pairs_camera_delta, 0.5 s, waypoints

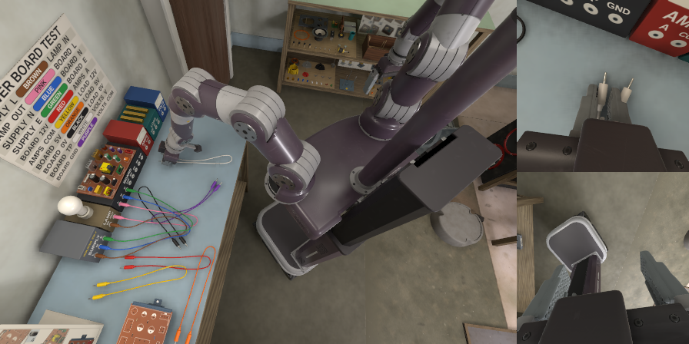R 457 -321 896, -3 44 90, 97 -20 13, 94. L -373 -49 961, -53 37 77, 2 -90 44, 17. Base. Camera 872, 4 -44 -90

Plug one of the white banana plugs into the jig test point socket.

R: position x=+0 y=+0 z=+0 rotation rx=-0.1 ry=-0.3 rz=-0.7 | L: position x=+0 y=+0 z=+0 rotation rx=+0.0 ry=+0.1 rz=+0.0 grip=-17 | base forward=+0 left=+0 turn_left=+0.0
